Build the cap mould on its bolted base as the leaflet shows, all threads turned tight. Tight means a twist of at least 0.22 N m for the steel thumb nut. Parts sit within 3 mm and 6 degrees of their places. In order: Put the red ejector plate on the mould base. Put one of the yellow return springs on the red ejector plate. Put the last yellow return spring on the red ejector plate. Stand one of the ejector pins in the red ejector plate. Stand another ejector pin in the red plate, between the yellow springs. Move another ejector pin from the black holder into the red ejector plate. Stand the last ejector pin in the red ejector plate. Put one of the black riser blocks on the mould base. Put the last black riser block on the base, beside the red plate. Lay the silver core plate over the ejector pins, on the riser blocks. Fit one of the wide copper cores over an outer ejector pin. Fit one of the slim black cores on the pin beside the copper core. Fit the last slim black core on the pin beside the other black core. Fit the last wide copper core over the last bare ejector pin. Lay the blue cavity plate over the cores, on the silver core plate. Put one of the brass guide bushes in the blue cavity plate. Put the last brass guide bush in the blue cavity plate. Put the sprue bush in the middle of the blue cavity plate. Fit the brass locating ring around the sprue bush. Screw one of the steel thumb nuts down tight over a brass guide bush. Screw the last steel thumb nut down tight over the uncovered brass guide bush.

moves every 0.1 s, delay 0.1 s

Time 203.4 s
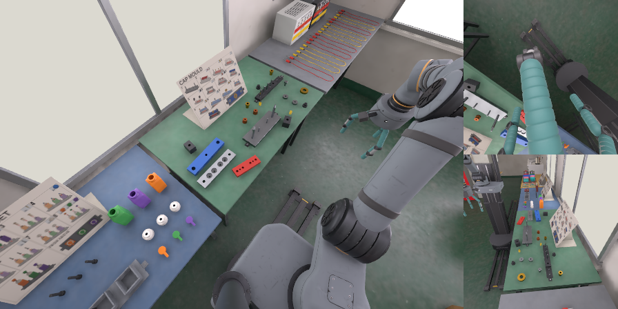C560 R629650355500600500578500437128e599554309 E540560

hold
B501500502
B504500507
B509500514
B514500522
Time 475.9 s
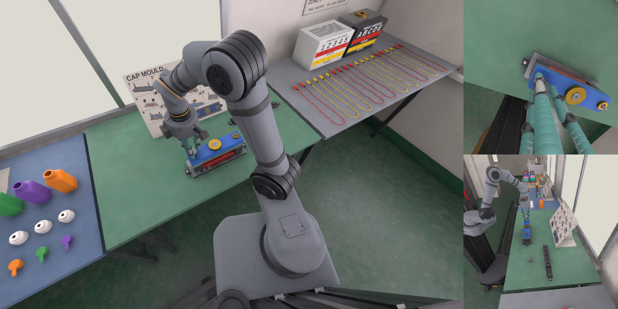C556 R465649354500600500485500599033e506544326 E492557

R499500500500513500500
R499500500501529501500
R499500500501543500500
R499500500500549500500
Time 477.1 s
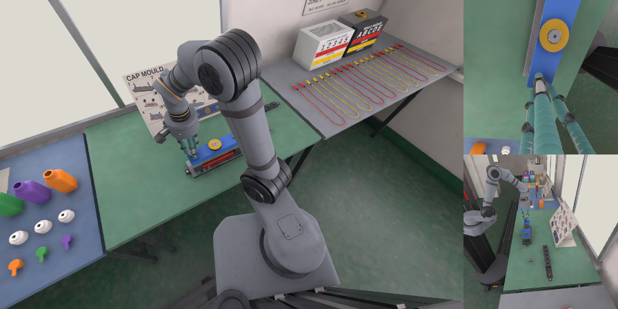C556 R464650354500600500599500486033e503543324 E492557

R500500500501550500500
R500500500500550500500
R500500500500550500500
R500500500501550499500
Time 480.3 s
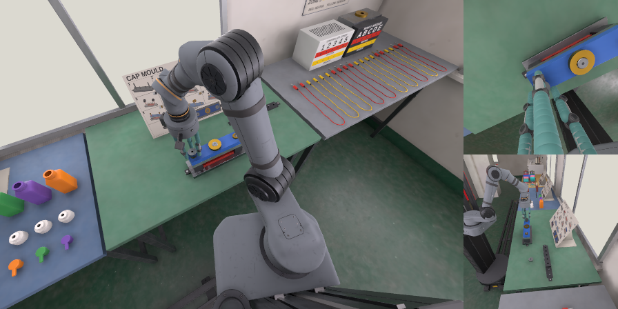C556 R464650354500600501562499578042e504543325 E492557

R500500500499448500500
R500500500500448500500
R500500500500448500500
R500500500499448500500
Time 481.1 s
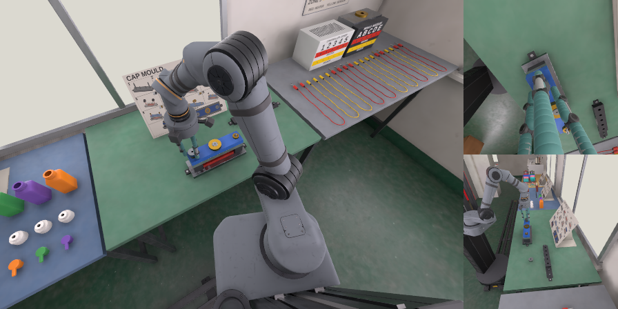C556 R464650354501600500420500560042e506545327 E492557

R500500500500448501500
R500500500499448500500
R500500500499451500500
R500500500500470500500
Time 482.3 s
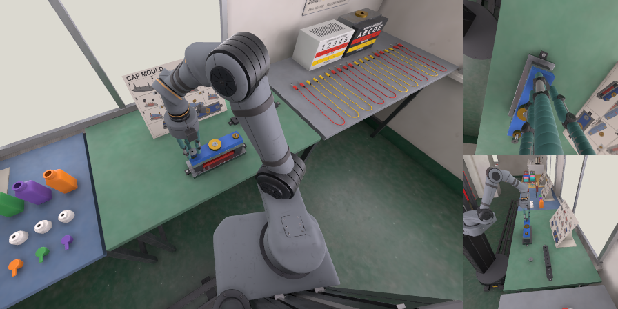C556 R464650354500600501400500501034e507545327 E492557

R500500499500552500500
R500500499500552500494
R500500499500552500500
R500500499500552500500
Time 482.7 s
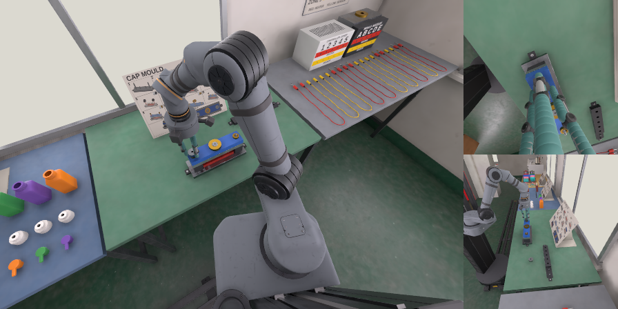C556 R465650354500600500430500572033e506545327 E492557

R499500499500553500500
R499500500500553500500
R499500500501552500500
R499500500501552500500
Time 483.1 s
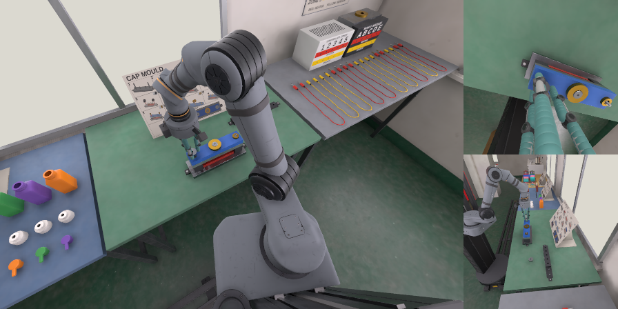C556 R464650354500600500503500600033e505544326 E492557

R499500500500552500500
R499500500500552500500
R499500500501552500500
R499500500501552500500
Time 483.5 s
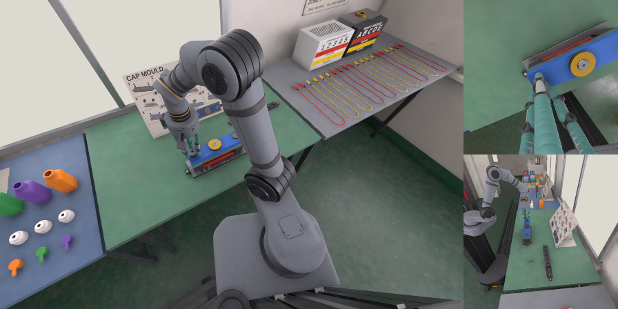C556 R464650354500600500574500568033e504543325 E492557

R499500500500552499500
R499500500500552499500
R500500500501552500500
R500500500501552500500
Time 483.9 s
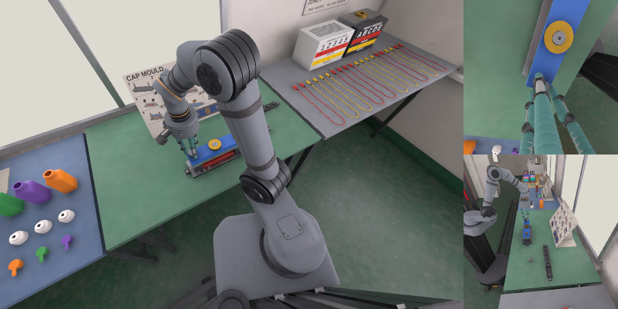C556 R464650354500600500600500495033e502543324 E492557

R500500500501553499500
R500500500501553499500
R500500500501552499500
R500500500501552499500
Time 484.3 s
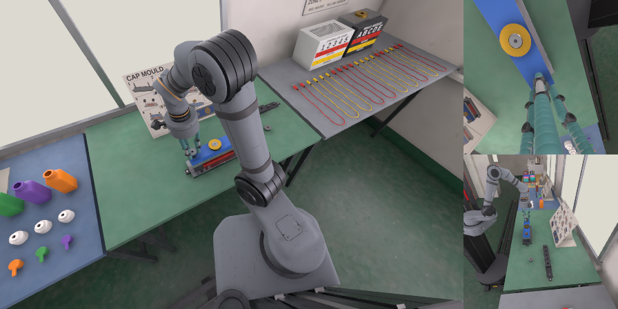C556 R464650354500600500566500425033e501542322 E492557

R500500500501552499500e498500498
R500500500500552499500
R500500500500552500500
R500500500500552499500
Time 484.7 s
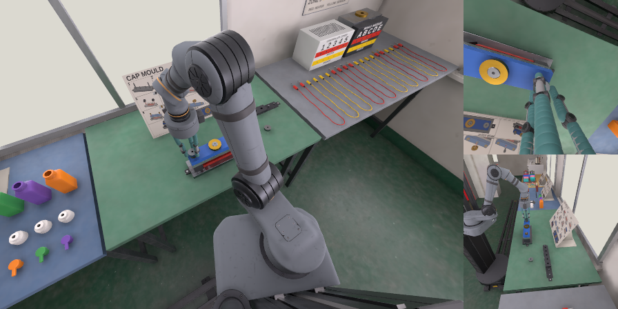C556 R464650354500600500492500400033e500542321 E492557

R500500499500548499500
R500500499501530500500
R500500499500511500500
hold
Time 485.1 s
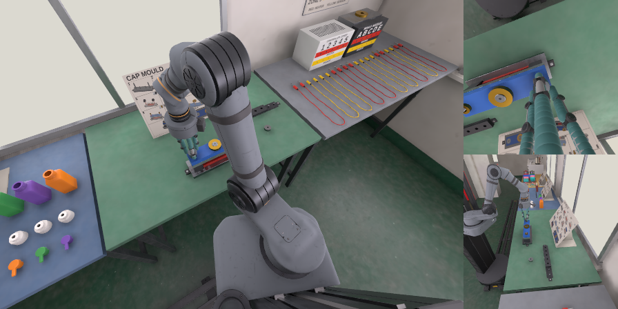C556 R464650354500600500440500420033e498542320 E492557

hold
R500500499500494499510
R500500499500486500509
R500500500500470500500
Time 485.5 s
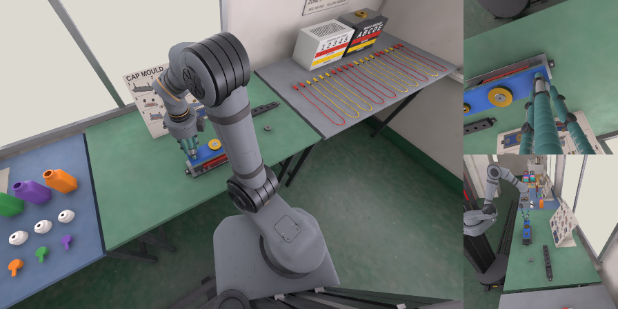C556 R464650354500600500445501417037e498542320 E492557

R501500501500455500500
R500500500499448500500
R500500500499448500500
R500500500500448500500
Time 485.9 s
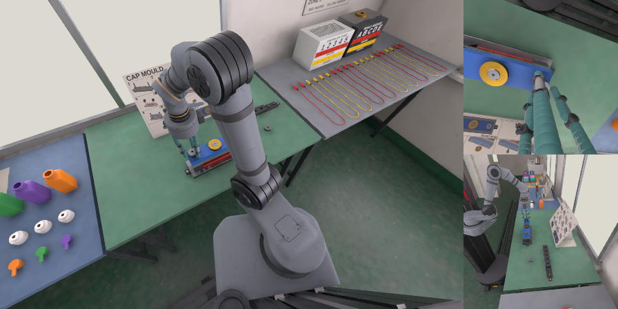C556 R464650354501600500509500400042e499542321 E492557

R500500500500447501500
R500500500499447500500
R500500501499448500500
R500500501499448500500
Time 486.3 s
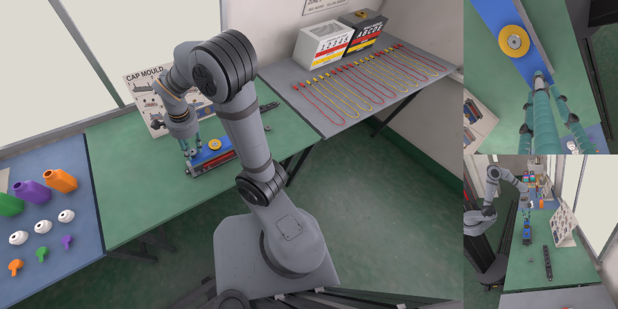C556 R464650354501600501578500437042e501542323 E492557

R501500500499448500500
R500500500499448501500
R500500500499448501500
R500500500500448500500
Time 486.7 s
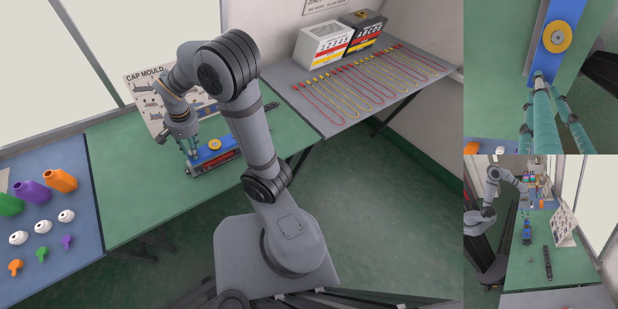C556 R464650354500600500599500512042e503543324 E492557

R500500500500448500500
R500500500499448500500
R500500500499448500500
R500500500499448500500
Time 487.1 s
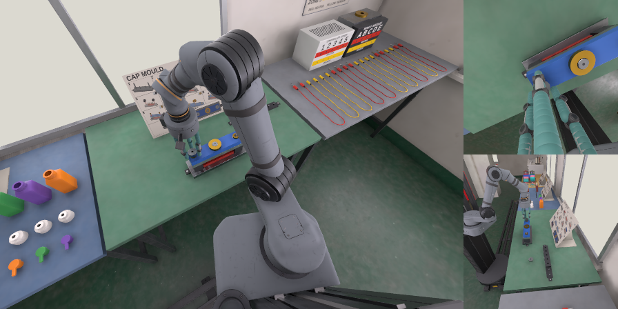C556 R464650354501600500561499579042e504544325 E492557

R500500500500447500500
R500500500500447500500
R500500500499448500500
R500500500499448500500
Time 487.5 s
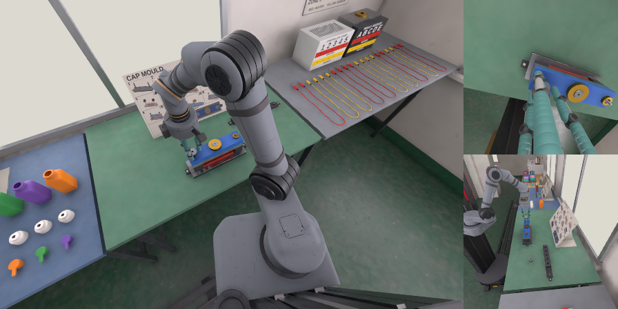C556 R464650354500600501485499599042e505544326 E492557

R500500500499448500500
R500500500499448500500
R500500500500448500500
R500500500500448500500
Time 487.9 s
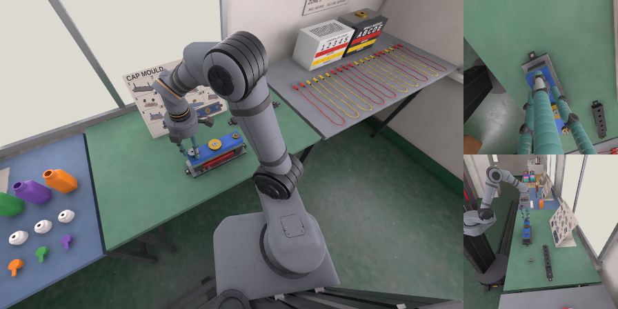C556 R464650354501600500419500559042e506545327 E492557

R500500500499448500500
R500500500499448500500
R500500500500451500500
R500500500500469501500
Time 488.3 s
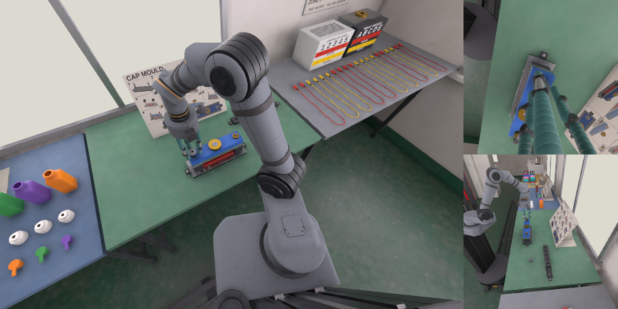C556 R464650354501600500401501484042e507546327 E492557

hold
hold
hold
R500500500500506500487
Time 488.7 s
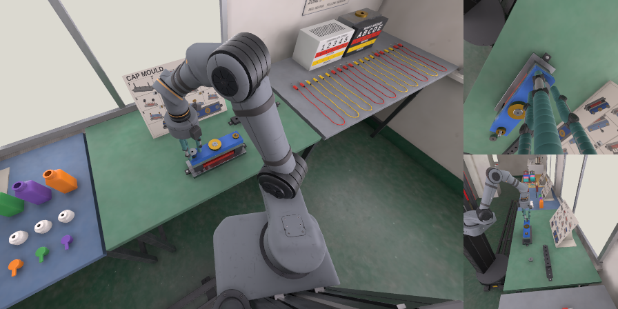C556 R464650354500600500406500466042e508546327 E492557

R500500500500514499500
R500500500500530499500
R500500500500545500500
R500500499500551500500
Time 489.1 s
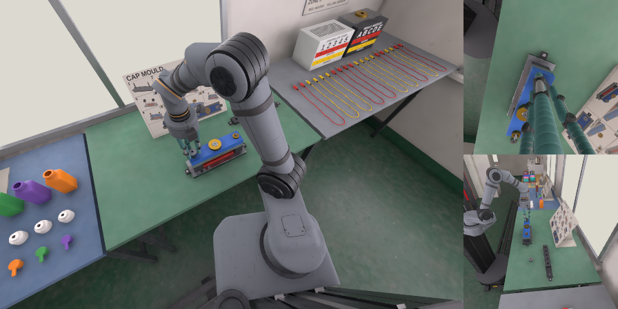C556 R464650354500600500400500499034e507546327 E492557

R500500499500552500500
R500500499501552500494
R500500499501552500500
R500500499500553500500
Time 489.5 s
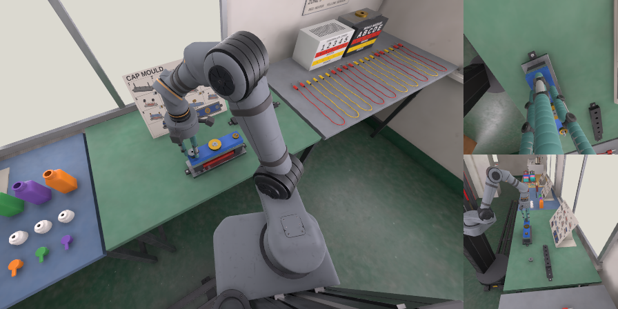C556 R464650354500600501429500571033e506545327 E492557

R499500500500553500500
R499500500500552500500
R499500500500552500500
R499500500500552500500
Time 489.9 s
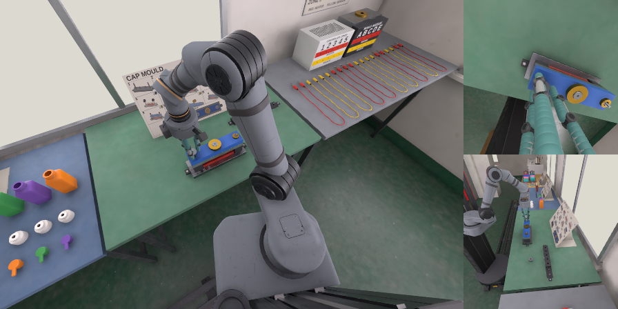C556 R464650354500600500501500600033e505544326 E492557

R499500500500552500500
R499500500500552500500
R499500500501553500500
R499500500501553499500
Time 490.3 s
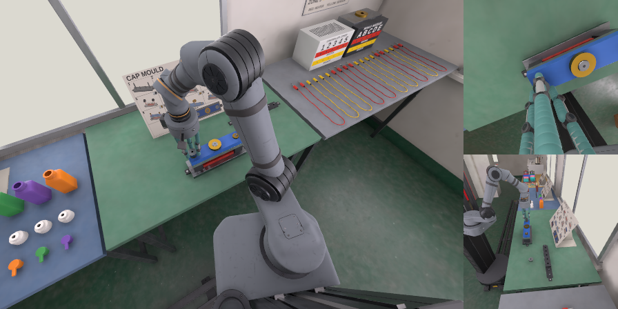C556 R464650354500600500573500569033e504544325 E492557

R499500500500552500500
R499500500500552500500
R500500500501552500500
R500500500501552500500
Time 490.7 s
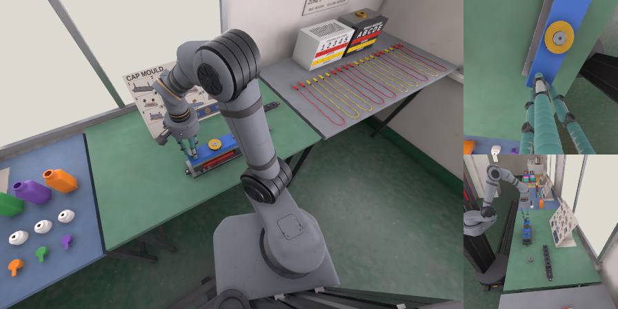C556 R464650354500600500600500496033e503543324 E492557

R500500500501553500500
R500500500501552500500
R500500500501552499500
R500500500501552499500
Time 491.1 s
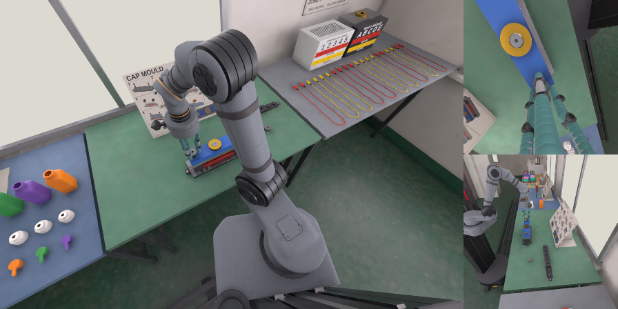C556 R464650354500600500567500426033e501542323 E492557

R500500500501552499500
R500500500501553499500
R500500500500553499500
R500500500500552499500
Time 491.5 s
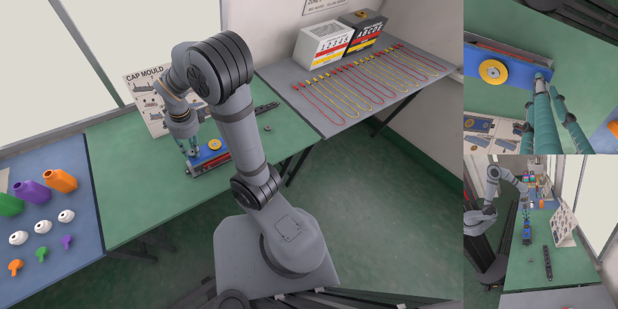C556 R464650354500600500493500400033e499542321 E492557

R500500499500548499500e498500498
R500500499500530499500
R500500499500511499500
hold
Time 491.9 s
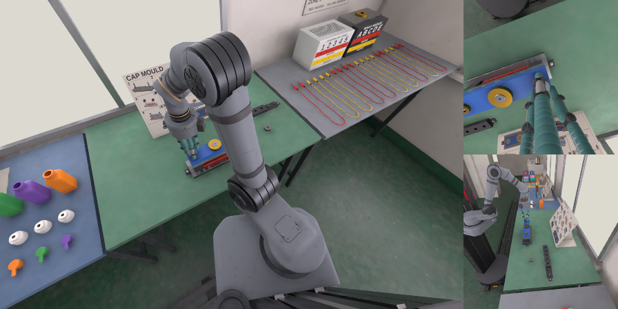C556 R464650354500600500441500420033e498542320 E492557

hold
R500500499500494499510
R500500499500486499509
R500500499500470500500
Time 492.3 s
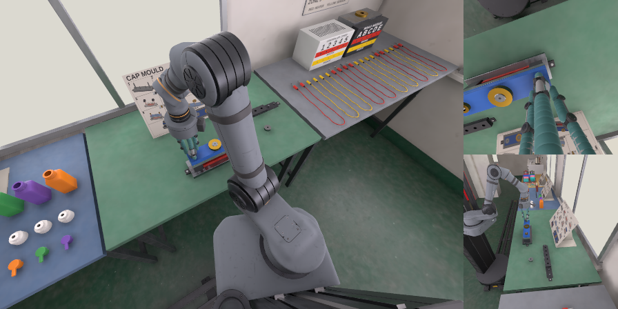C556 R464650354500600500445500416038e498542320 E492557

R500500501499455500500
R501500501499449500500
R500500500500448500500
R500500500500447500500
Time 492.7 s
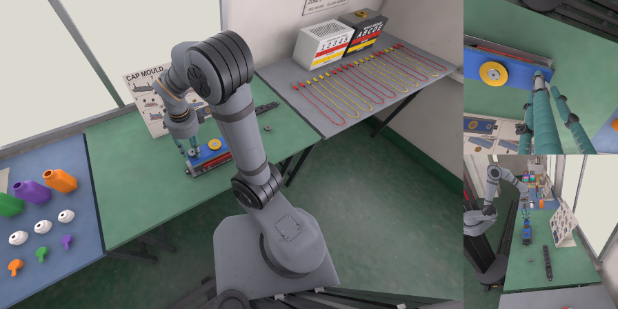C556 R464650354500600500509500400042e499542321 E492557

R500500500499447500500
R500500501499448500500
R500500501499448501500
R500500500499448501500
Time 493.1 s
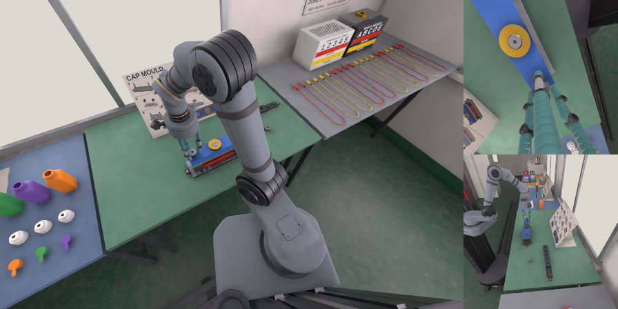C556 R464650354501600500578500437042e501543323 E492557

R500500500500448500500
R500500500500448500500
R500500500499448500500
R501500500499448500500
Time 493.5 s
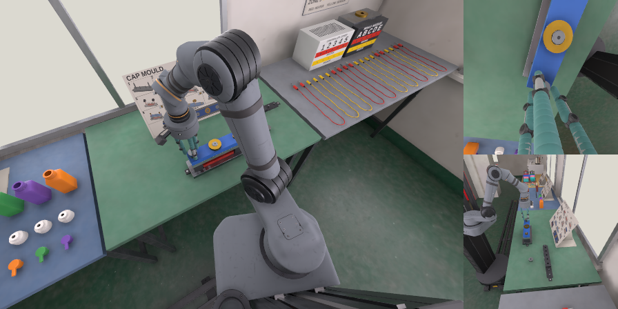C556 R464650354501600501599499512042e503543324 E492557

R501500500499448500500
R500500500499448500500
R499500500499447500500
R500500501499447501500
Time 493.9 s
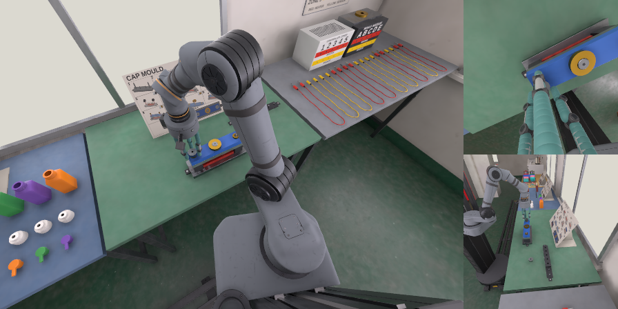C556 R464650354501600500561499579042e504544325 E492557

R500500500499448501500
R500500500500448500500
R500500500500448500500
R500500500500448500500
